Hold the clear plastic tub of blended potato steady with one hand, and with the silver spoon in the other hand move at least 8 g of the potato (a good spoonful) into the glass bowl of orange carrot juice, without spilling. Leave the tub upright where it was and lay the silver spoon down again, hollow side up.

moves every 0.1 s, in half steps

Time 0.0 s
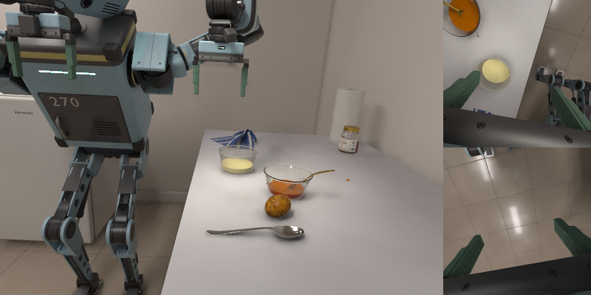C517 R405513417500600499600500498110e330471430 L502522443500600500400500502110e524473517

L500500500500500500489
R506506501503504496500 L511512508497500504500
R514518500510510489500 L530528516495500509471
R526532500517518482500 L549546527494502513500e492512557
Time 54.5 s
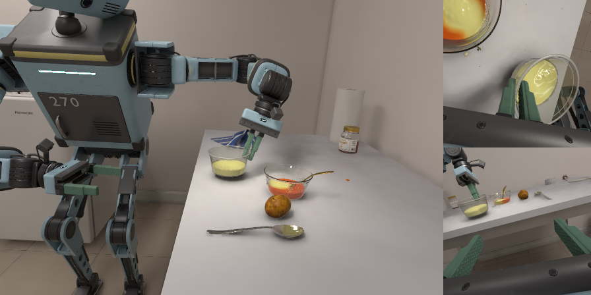C517 R439572411599500488488499401110e314571449 L524565447469594485405469508007e529507530

L544510581e475502565
L532516561e479500548
L519520537e489498525
R498502500 L508524515e497506508
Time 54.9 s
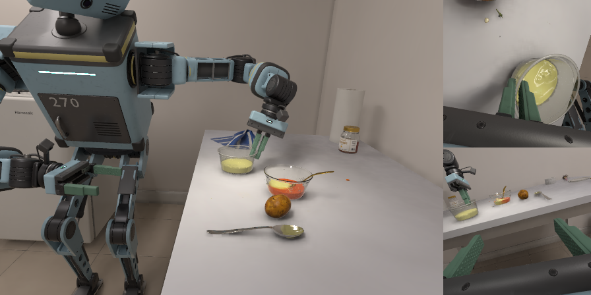C517 R439572411599500488488499401110e314571448 L530569459468594485405469508007e524507541

L502520502e500504500
hold
hold
hold
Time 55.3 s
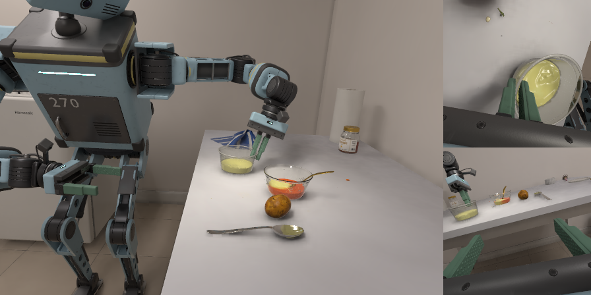C517 R439572411599500488488499401110e313571448 L530569459468594484405469508007e524508541

hold
L498508500
L498504500502500500525
hold
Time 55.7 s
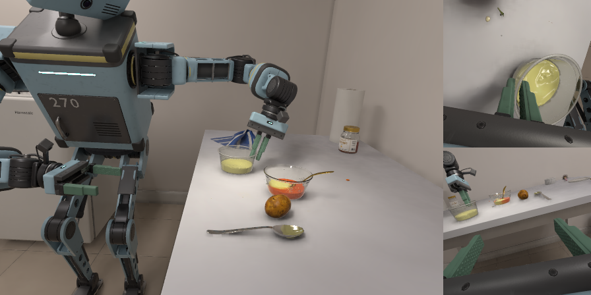C517 R439572411599500488488499401110e313571448 L530570459468594485405469508016e524508541

hold
hold
L500494498
L506474497
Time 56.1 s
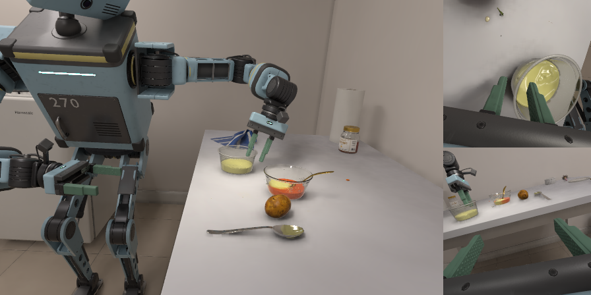C517 R439572411599500488488499401110e313571448 L530569459468594485405469508032e524507540

L514450498500500500508
L529434498
L541426495500500500519e508496483
L554424491e511500477
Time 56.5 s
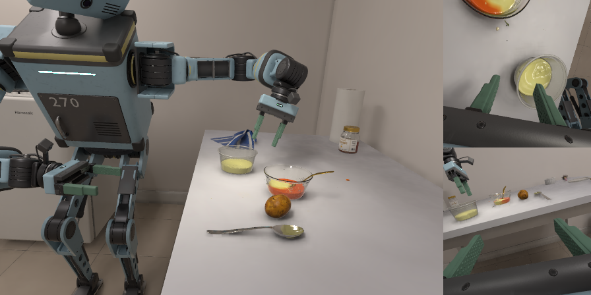C517 R439572411599500487487499401110e313571448 L538554458468594485405469508053e525506539

L560426492500500500507
L551442495
L535458497
L519478496
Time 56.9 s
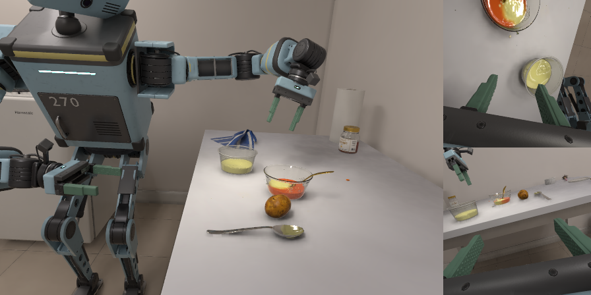C517 R439572411599500488488499401110e314571449 L547542457468594485405469508060e528505533

hold
hold
hold
hold
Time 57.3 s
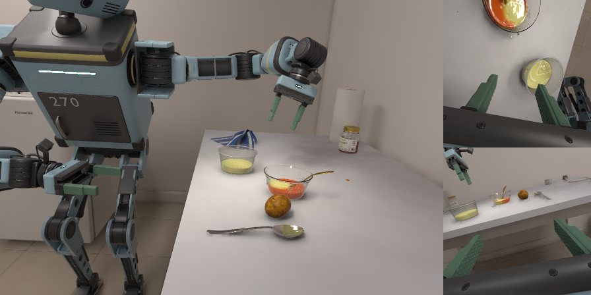C517 R439572411599500488488499401110e314571449 L548542457468594485405469508060e528505532

hold
hold
hold
hold
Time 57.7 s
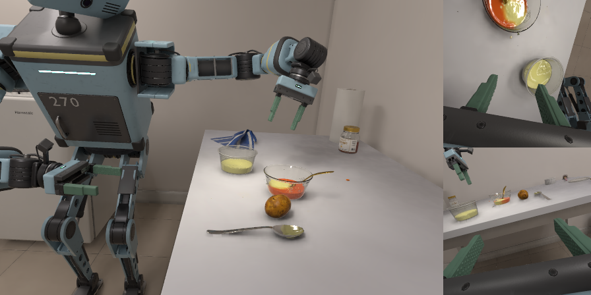C517 R439572411599500488488499401110e314571449 L548542457468594485405469508060e528505532

hold
hold
hold
hold
